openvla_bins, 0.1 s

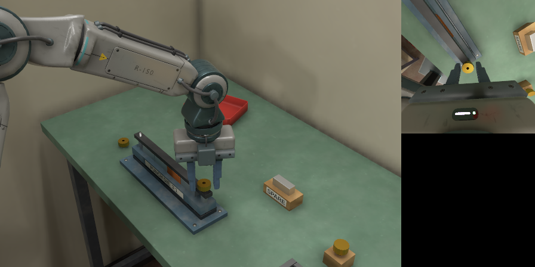R 8 98 976, 1 83 56, 99 -8 9, 37. Camera 730, -2 -82 -57

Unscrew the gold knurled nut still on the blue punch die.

128 128 128 129 163 152 85
